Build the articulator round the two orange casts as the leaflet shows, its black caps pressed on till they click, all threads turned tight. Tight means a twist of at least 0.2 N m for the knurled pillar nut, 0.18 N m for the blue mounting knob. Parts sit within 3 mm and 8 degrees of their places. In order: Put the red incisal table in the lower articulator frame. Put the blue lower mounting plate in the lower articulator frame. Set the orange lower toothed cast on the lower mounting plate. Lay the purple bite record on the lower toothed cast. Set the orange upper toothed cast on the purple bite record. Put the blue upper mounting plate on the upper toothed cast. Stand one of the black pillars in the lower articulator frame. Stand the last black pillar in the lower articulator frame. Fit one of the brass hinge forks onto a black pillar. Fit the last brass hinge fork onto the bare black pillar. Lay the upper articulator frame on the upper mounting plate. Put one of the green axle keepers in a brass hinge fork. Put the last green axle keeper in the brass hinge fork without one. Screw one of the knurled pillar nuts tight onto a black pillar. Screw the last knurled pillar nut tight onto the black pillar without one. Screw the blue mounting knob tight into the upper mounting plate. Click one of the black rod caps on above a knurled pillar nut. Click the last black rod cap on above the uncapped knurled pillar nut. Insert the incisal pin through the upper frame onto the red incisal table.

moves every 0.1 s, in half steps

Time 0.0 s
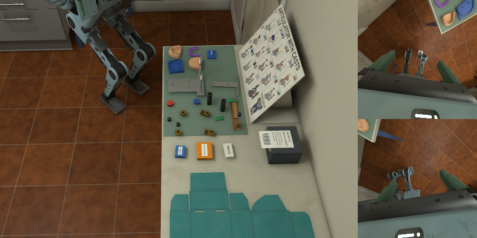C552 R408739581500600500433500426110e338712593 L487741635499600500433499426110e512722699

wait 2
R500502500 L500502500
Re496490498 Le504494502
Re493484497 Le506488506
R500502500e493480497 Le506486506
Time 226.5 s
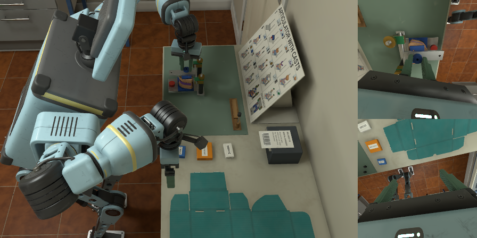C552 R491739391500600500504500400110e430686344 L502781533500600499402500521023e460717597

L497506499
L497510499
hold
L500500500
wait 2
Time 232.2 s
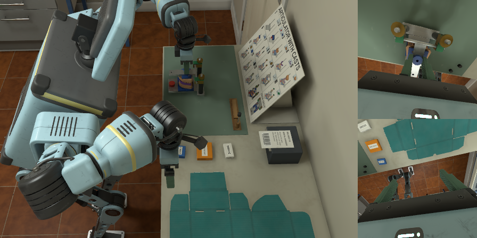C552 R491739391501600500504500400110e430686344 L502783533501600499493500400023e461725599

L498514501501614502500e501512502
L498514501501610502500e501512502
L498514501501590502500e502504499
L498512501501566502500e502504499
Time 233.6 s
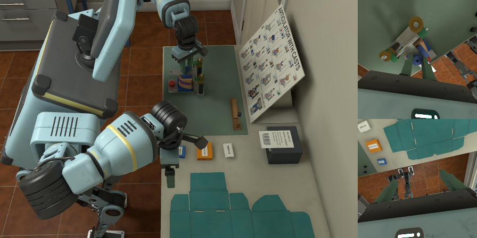C552 R491739391500600500504500400110e430686344 L502782533500600500422500437023e461726599

hold
hold
L500500500500488500500
L502500499499466498500
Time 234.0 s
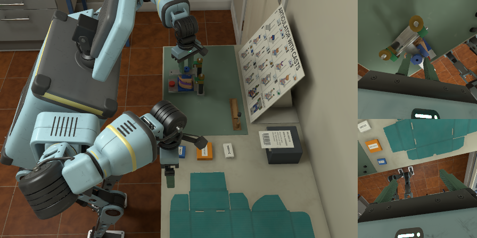C552 R491739391500600500504500400110e430686344 L502782534500600500424500435033e461726599

L500500500499438498500
L500500500500410500500e498494501
L500500500500394500500
L500500500500390500500
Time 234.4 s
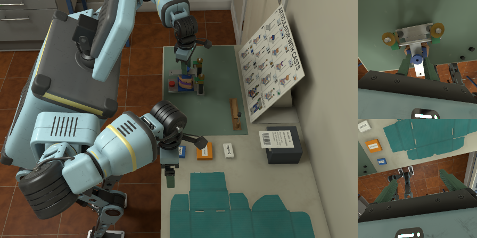C552 R491739391500600500504500400110e430686344 L502782533500600500466500406033e461726599

L500500500500388500500e498492501
L501500502500386500500
L500500500500388500500
L500502500500390500500e501492497
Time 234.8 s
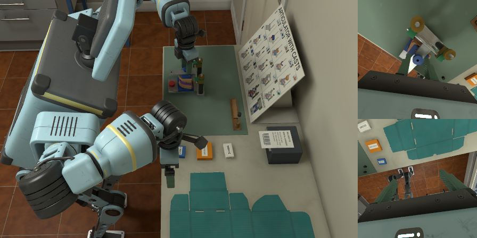C552 R491739391500600500504500400110e430686344 L502782534500600500557500418033e461725599

L500500500501388497500
L500500500501388497500
L500500500500388500500e498492501
L500500500500388500500
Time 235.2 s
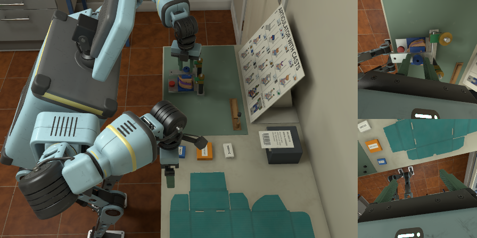C552 R491739391500600500504500400110e430686344 L502782534500600501599500489033e461723598

L499500498499388498500
L499500498499388498500e497490499
L500500500500388500500
L500500500500390500500
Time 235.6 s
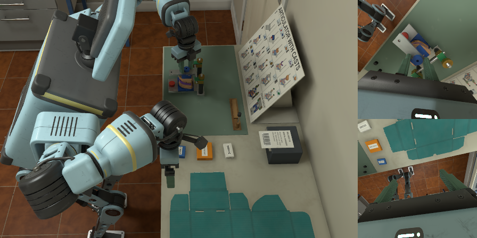C552 R491739391500600500504500400110e430686344 L502782533500600500581500559033e461721598

L500500500500390500500e499492498
L500500500501388497500
L500500500502388499500
L500500500500388500500e499490498
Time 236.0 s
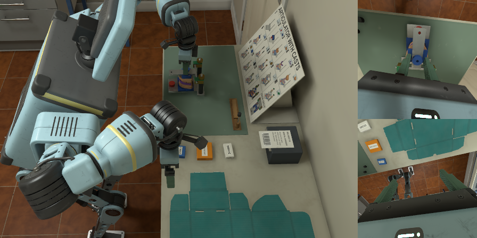C552 R491739391500600500504500400110e430686344 L502782533500600500499500600033e460720598

L500500500500388500500
L500500500499388498500
L500500500499388498500e497492499
L500500500500388500500
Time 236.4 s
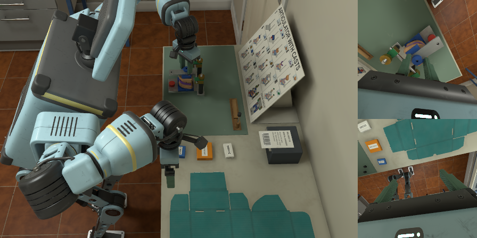C552 R491739391500600500504500400110e430686344 L502782533500600499425500566033e460718598

L500500500500402500500
L500500500500424500500
L500500500500452500467e499494498
L500500500500478500500
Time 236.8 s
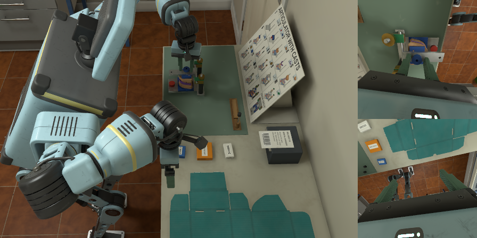C552 R491739391500600500504500400110e430686344 L502782533500600499401500516033e460717597

hold
hold
L498504501
L498512501
L498516501501514502500
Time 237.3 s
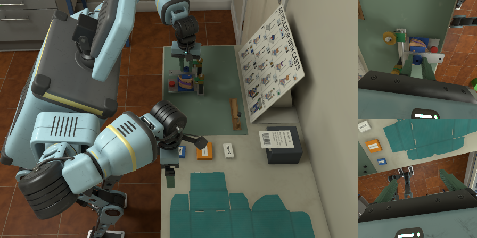C552 R491739391500600500504500400110e430686344 L502782533500600499401500511023e460717597

L498516501501536502500
L498516501501562502500
L498516501501588502500e503508501
L498516501501604502500e501504502
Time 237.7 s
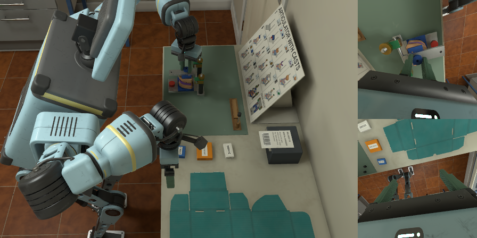C552 R491739391500600500504500400110e430686344 L502782533500600500414500552023e460718597

L498516501501610502500e503508501
L498516501499612503500e502514503
L498516501499612503500e502516503
L498516501501610502500e504514500
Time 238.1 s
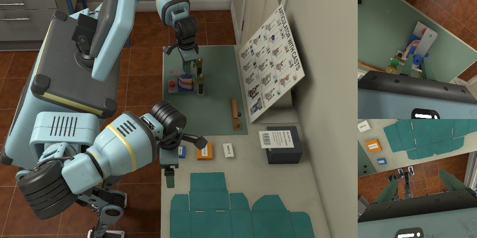C552 R491739391501600500504500400110e430686344 L502783533500600500480500598023e460719598

L498516501501610502500e503510501
L498516501501610502500
L498516501501612502500
L498516501501612502500
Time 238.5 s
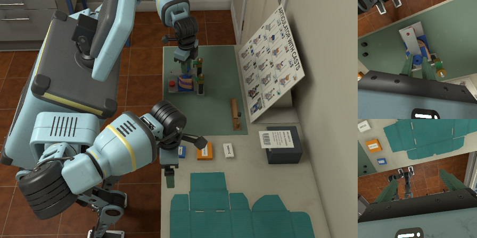C552 R491739391501600500504500400110e430686344 L502783533501600500558500581023e461721598

L498516501501610502500e501508502
L498516501502610503500e503508501
L498516501502612503500e503508501
L498516501501610502500e501510502
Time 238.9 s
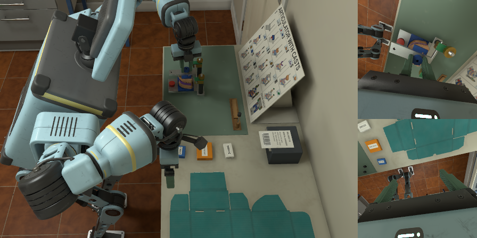C552 R491739391500600500504500400110e430686344 L502783533501600500597499523023e461722598

L498516501501610502500e501510502
L498516501502612503500e504512500
L498516501502612503500e503510501
L498516501501610502500e499508503
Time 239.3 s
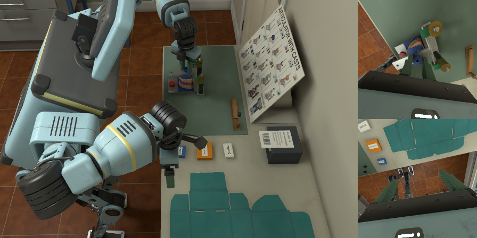C552 R491739391501600500504500400110e430686344 L502783533501600500577499436023e461723598

L498516501501610502500
L498516501502610503500
L498516501502610503500
L498516501501612502500e499510503
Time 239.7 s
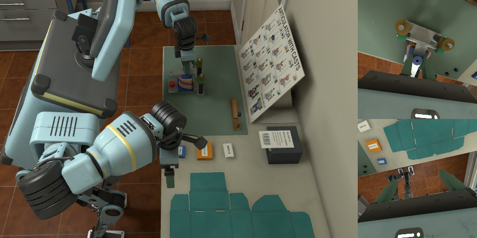C552 R491739391500600500504500400110e430686344 L502783533501600500515500401023e461725599

L498516501499610503500e502508499
L498516501502598503500e503510501
L498516501501578502500e503508498
L498510501501550502500
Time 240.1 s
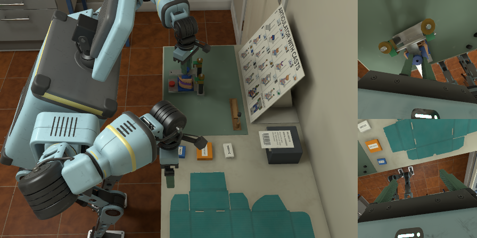C552 R491739391501600500504500400110e430686344 L502783533501600499439500421023e461726599

L498502501501522502500
L498498501
hold
hold
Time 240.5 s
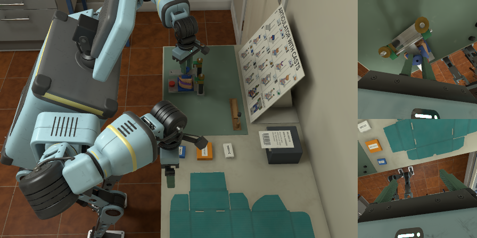C552 R491739391500600500504500400110e430686344 L502783533501600499432500427023e461726599

L498500501501500502510
hold
L500500500500500500500
L500500500
L500500500500496500500
